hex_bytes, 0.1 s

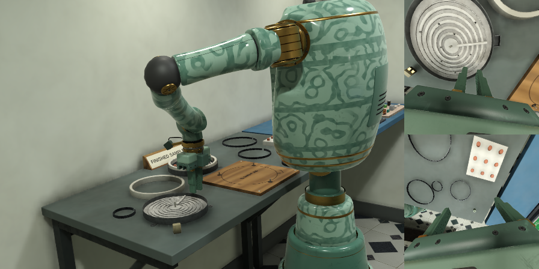R 398 369 1918, 1 100 0, 14 0 99, 101. L -53 486 1317, -1 100 0, 60 0 80, 20. Base. Camera 551, -2 23 97, 100 7 0

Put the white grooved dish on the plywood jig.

8028008E080080080071B8777597C4800800800D12800800800
